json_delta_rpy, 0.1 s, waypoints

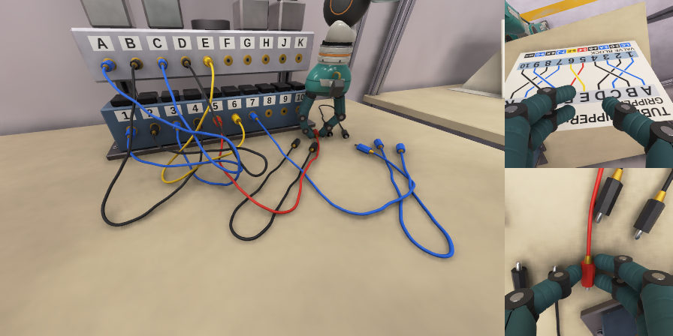R 527 -321 16, 3 -1 -100, 41 91 0, 11, tips 0 -15 145, 12 14 146, -12 12 146. L 264 454 362, -1 1 -100, 30 95 1, 27, tips 0 22 146, 12 -21 147, -12 -21 147. Base. Head -20 35. Camera 190 -30 200, 77 -28 -58, -34 -94 0

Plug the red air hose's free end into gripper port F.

{"right": {"position": {"x": 0.1, "y": 0.0, "z": -0.8}, "rotation": {"roll": -0.2, "pitch": 0.2, "yaw": 0.4}, "grip": 0.11, "thumb": {"thumb_x": 0.0, "thumb_y": -1.3, "thumb_z": -0.4}, "index": {"index_x": 0.0, "index_y": 2.3, "index_z": -0.2}, "middle": {"middle_x": 0.0, "middle_y": 2.3, "middle_z": -0.2}}, "left": {"position": {"x": -0.2, "y": -0.5, "z": -0.8}, "thumb": {"thumb_x": 0.0, "thumb_y": -0.7, "thumb_z": 0.0}, "index": {"index_x": 0.0, "index_y": 0.7, "index_z": -0.1}, "middle": {"middle_x": 0.0, "middle_y": -0.1, "middle_z": -0.1}}, "base": {"forward": 0.0, "left": -0.5, "turn_left": 0.0}}
